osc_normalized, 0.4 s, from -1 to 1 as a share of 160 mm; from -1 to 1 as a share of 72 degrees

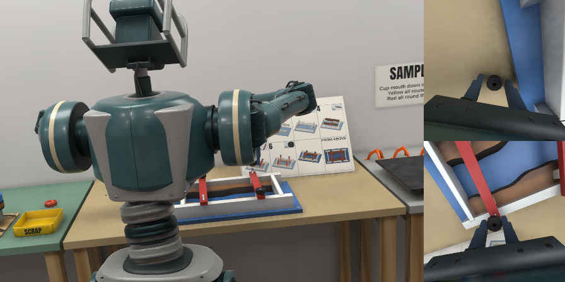R 574 -196 1010, 0 0 -100, -1 100 0, 31. L 397 129 916, -1 0 -100, -33 -94 0, 47. Base. Camera -1077 -332 1550, 95 16 -26, 14 -99 -9

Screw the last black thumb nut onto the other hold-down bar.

[0.000, 0.000, 0.000, 0.000, 0.000, 0.000, 1.00, 0.000, 0.006, -0.002, 0.000, 0.000, 0.000, 0.88, 0.000, 0.000, 0.000]
